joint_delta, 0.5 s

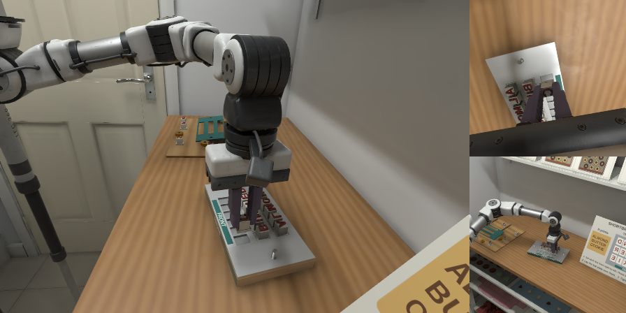R joints -4 103 94 87 77 87 6, 675 -363 73, 1 0 -100, -100 -3 -1, 17. Torso joints 628. Base. Camera 571 -640 329, 26 85 -45, 96 -26 5

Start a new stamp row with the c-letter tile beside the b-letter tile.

R499483513502512484501483 B500500500
